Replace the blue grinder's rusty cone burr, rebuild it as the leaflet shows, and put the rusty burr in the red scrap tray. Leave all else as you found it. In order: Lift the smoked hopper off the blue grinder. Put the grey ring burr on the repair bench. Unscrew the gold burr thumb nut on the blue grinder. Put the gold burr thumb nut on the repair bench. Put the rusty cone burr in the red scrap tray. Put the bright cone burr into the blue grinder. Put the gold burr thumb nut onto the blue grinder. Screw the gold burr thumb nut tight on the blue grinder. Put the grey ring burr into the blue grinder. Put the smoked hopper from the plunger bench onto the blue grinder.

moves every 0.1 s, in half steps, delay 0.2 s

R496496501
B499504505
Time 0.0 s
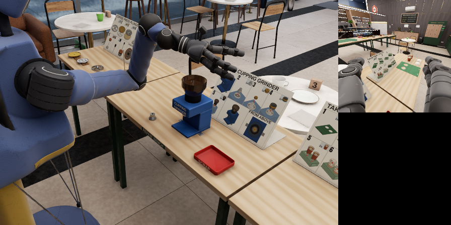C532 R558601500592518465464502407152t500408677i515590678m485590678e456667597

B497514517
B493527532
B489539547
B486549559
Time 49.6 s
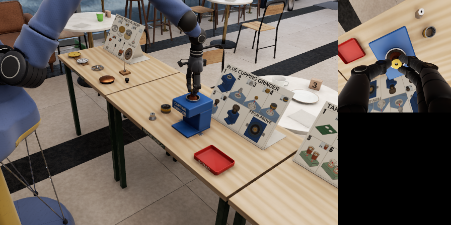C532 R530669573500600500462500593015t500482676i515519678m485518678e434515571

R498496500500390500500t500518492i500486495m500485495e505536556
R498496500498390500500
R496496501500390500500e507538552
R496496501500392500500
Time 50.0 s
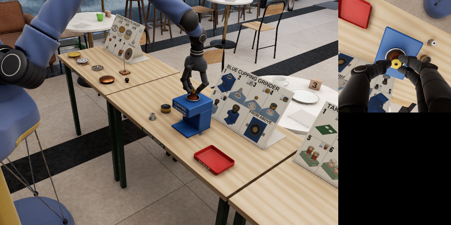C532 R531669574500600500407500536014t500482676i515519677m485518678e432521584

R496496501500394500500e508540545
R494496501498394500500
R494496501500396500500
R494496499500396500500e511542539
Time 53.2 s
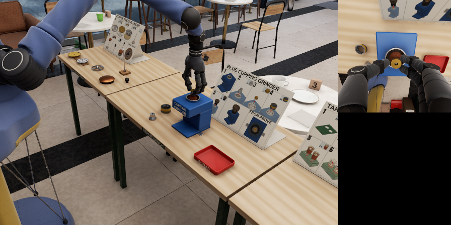C532 R530668574499600500543500410027t500475676i515524678m485525678e430539606

R500496500500602498500e512476468
R500496498500594500500
R500496498500586500500
R499496496500586498500
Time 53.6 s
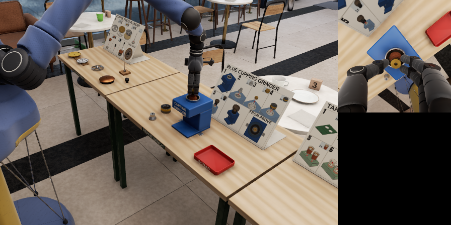C532 R530668575499600500470500404028t500474676i515525678m485524678e430532600

R499496496500596498500
R499494496500604500500
R497496496500606500500e515472446
R497496496500606498500
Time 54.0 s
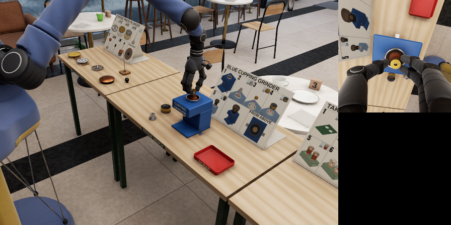C532 R531668574500600500416500446028t500474676i515525678m485524678e431526592

R497496496500606498500
R497496496500606500500
R496496497502606500500e520478441
R497496496500610498500
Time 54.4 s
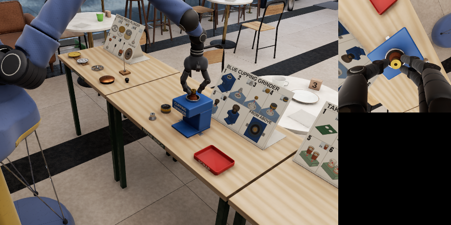C532 R531669574499600500402500521028t500474676i515525678m485524678e432520581

R495496495500610498500e518482439
R496496497500610500500
R494494497502612500500
R494496499500610500500
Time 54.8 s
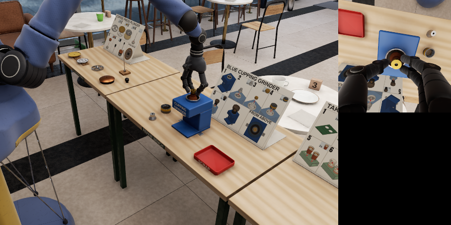C532 R530668573500600500449500586028t500474676i515525678m485524678e434514567

R494496499500590500500t500508500i500491500m500491500
R496496501500554500500t500501500i500499500m500499500e512506498
R498496498500526498500t500507498i500494498m500494498
Rt500511495i500491496m500490496
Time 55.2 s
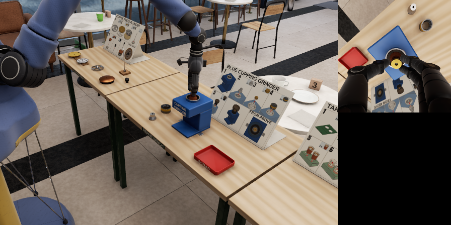C532 R530668573499600500509500600021t500478676i515521678m485521678e436511560

R496498499500502500500t500516493i500487495m500487495
R497496496t500511496i500491497m500491497
Rt500512496i500489497m500490497
R498496498500472500500
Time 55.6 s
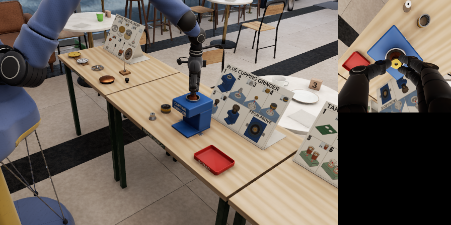C532 R530669573500600500514500599015t500481674i515519677m485519677e436511560

R500496498500428500500t500513495i500487496m500488496
R500496500500398500500
R500496500498390500500t500515494i500486495m500487496
R498496500498388500500
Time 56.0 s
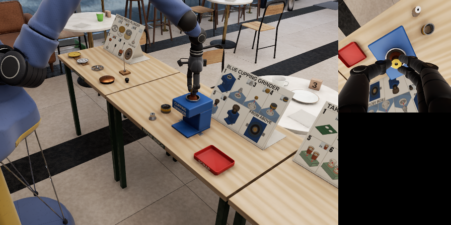C532 R530668573500600500470500596015t500482675i515519677m485518677e434514568

R498496500500390500500
R498496500500390500500
R498496500500390500500e507538552
R496496501500390500500
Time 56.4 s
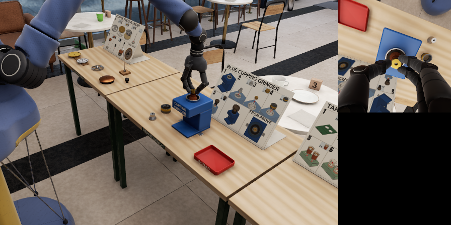C532 R531668574500600500410500544015t500481675i515519677m485518677e432520582

R496498501500394500500
R496498501500396500500e508542545
R496496501500396500500
R496496499500396500500e510542541
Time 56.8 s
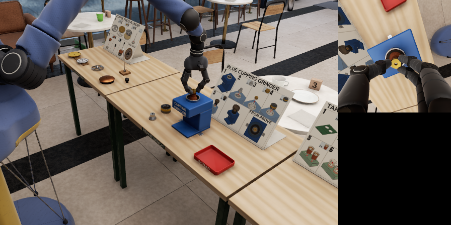C532 R531668574500600500406500466014t500481675i515518677m485517677e431527593

R494498501500396500500
R494498499500394500500e509544539
R494498499498394500500
R494498499500396500500e511544535
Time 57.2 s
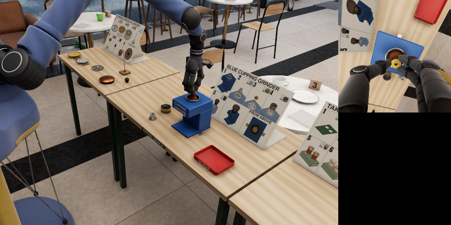C532 R530668575500600500457500410014t500481675i515518677m485517677e430535603

R494498499500396500500
R494498499500396500500e512542529
R494498499500396500500
R494498497500400500500
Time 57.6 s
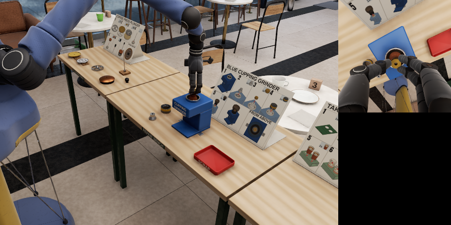C532 R530668575500600500532500405014t500481675i515519677m485517677e429543611

R496498497500400500500e515542520
R496498497500400502500
R496498497500400502500
R496498497500400500500e514540516
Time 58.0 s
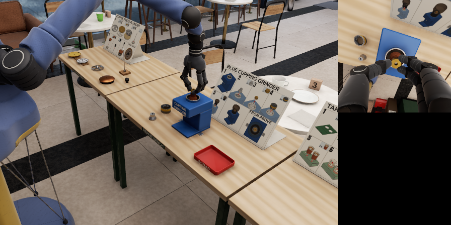C532 R529668574500600500588500452014t500481675i515519677m485517677e430551616

R496498497500400500500
R496498499500400500500e516538512
R498498498500414500500t500509496i500492497m500493497
R496498499500456500500t500501500i500499500m500498500e511504494
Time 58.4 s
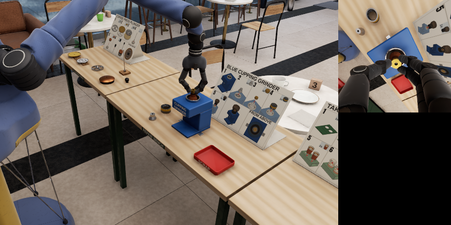C532 R529668573500600500597500524014t500481675i515519677m485518677e431558621

R496498501500500500500t500499500i500501500m500501500e507472479
R496498501500540500500t500498500i500502500m500502500e504460471
R496498501500564500500t500497500i500503500m500503500
R496498503500576500500
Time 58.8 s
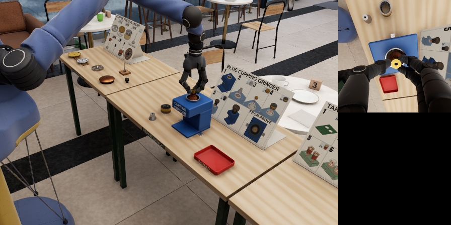C532 R529668573500600500595500531018t500480675i515520677m485520678e431554618

R496496503500588500500t500499500i500502500e507472475
R498496500500598500500m500499499
R498494500502600498500e506466469
R498496500500600498500
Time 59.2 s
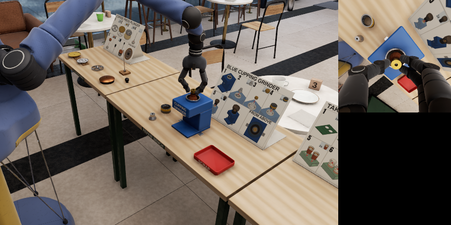C532 R529668574499600500595501469023t500478675i515523677m485522678e430547614

R498496500500600500500e508468467
R500496502500602500500t500499500m500501500
R502494500500602498500
R500496500500602498500t500498500m500502500e509468462
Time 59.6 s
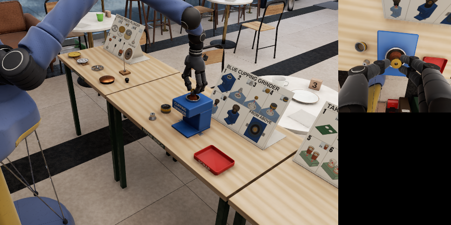C532 R530668574499600500548500412022t500478675i515523678m485522677e430539607

R500496500500602498500t500498501i500501500m500502501
R500494498502596498500t500498501e513486474
R500496498500590500500t500498501
R500496498500586500500
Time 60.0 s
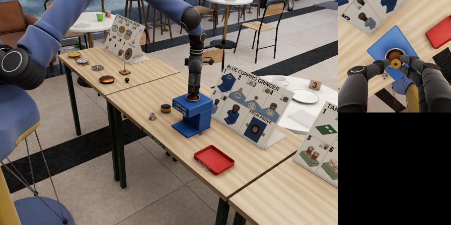C532 R530668575500600500476500403026t500475676i515524678m485524678e430532600

R500496498500594498500e513474458
R499496496500600498500
R497494496500604500500
R497496494500606500500e517474447
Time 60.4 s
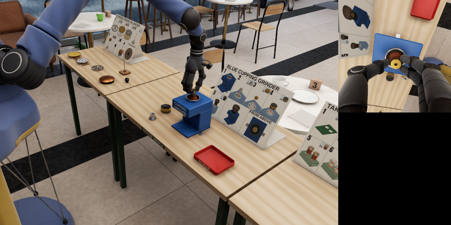C532 R531668574500600500419500441027t500474676i515524678m485524678e431526592

R497496496500606498500
R497496496500606498500
R497496496500608498500e518480441
R497496496502608500500
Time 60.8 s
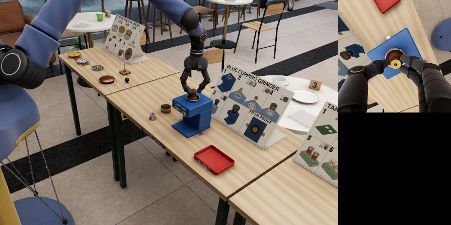C532 R531668574500600500401500515027t500474676i515524678m485524678e432519582

R496496497502610500500
R495496495500612500500
R494496497500612500500
R494496499500610498500e522490439
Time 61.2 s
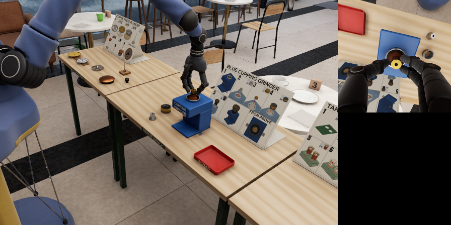C532 R531668573500600500443499582027t500474676i515524678m485524678e434514568

R494496499500598498500t500505500i500494500m500495500e520494451
R496496499500566500500i500490500e513506488
R496496501500536500500t500505500i500495500m500495500e508512515
Rt500505500i500502500m500501500
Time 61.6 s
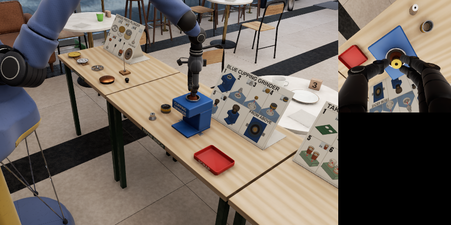C532 R530668573500600500508500600022t500478676i515521678m485522678e436511559

Rt500501500i500499500m500499500
Rt500508497i500493498m500493498
Rt500510496i500488497m500490497
Rt500511495i500488496m500490496
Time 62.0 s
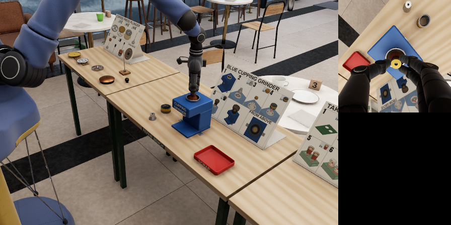C532 R530668573500600500514500599018t500480677i515520678m485521678e435511561

R498496498500498500500t500513494i500487495m500489496
R499496496500464500500
R500496498500420500500t500511496i500489496m500491497
R500496500500396500500t500512495i500487495m500490496
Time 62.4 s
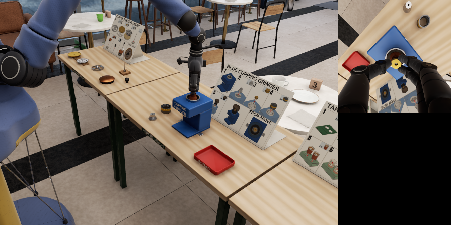C532 R530668573500600500503500600015t500481676i515519678m485519678e435512562

R500496500498390500500t500515494i500486495m500488496
R500496500500390500500t500517493i500484494m500487495
R498496500500388500500e503534556
R498496500500388500500
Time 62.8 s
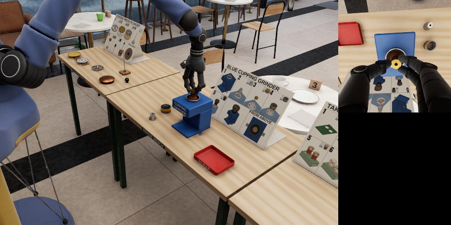C532 R531668573500600500432500573015t500481676i515518678m485519677e433517576

R498496500500390500500i500485495
R496496503500392500500e505538554
R496496501500394500500
R496496501500396500500
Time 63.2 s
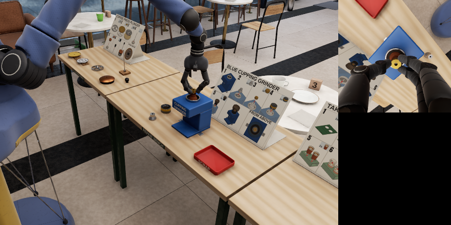C532 R531668574500600500400500500014t500481676i515518678m485518677e431523588

R494496501500394500500e506542546
R494496501500394500500
R494496501500396500500
R494496501500396500500e509542537
